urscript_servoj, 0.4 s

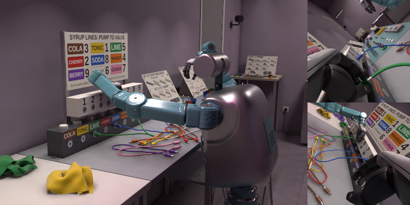R joints 104 74 -28 94 120 -105 -14, 421 -372 289, 9 17 -98, 58 79 19, 25, tips 15 27 125, 24 66 125, 6 67 125. L joints 110 18 -60 43 123 -81 -62, 662 66 198, 7 -43 -90, 0 90 -43, 9, tips 18 -35 124, 23 -59 125, 6 -59 124. Torso joints 151. Base. Camera -337 1628 520, 44 -88 -18, -89 -45 0
servoj([1.8177, 1.2862, -0.4907, 1.6454, 2.0969, -1.8338, -0.2414]) # right
rq_move(190) # right
set_thumb([0.015, 0.027, 0.125]) # right
set_index([0.024, 0.066, 0.125]) # right
set_middle([0.006, 0.067, 0.125]) # right
servoj([1.9190, 0.3204, -1.0484, 0.7471, 2.1504, -1.4178, -1.0771]) # left
rq_move(230) # left
set_thumb([0.018, -0.035, 0.124]) # left
set_index([0.023, -0.059, 0.125]) # left
set_middle([0.006, -0.059, 0.124]) # left
set_torso([0.151])
set_base([0.000, 0.000, 0.0000])

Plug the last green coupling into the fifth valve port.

servoj([1.8195, 1.2801, -0.4934, 1.6407, 2.0919, -1.8351, -0.2421]) # right
set_thumb([0.015, 0.026, 0.124]) # right
servoj([1.9333, 0.2877, -1.0508, 0.6591, 2.1443, -1.4416, -1.1154]) # left
rq_move(255) # left
set_thumb([0.019, -0.054, 0.116]) # left
set_index([0.022, -0.049, 0.121]) # left
set_middle([0.006, -0.050, 0.120]) # left
